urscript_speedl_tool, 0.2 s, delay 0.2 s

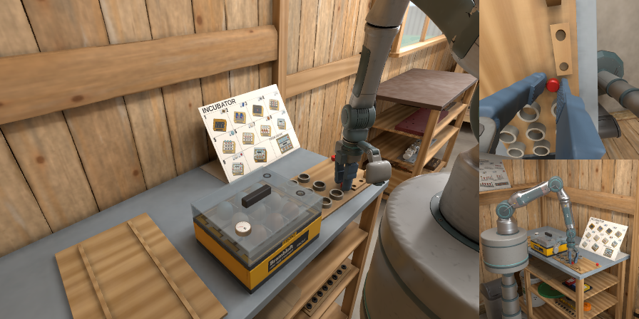R 333 553 777, 0 100 -1, 26 0 -97, 24. Base. Camera 1420, -2 49 87, 100 5 0

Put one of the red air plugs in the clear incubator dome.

speedl(in_tool([0.001, 0.000, -0.019, 0.00, 0.00, 0.00]), a=5)
rq_move(222)
set_base([0.000, 0.000, 0.00])
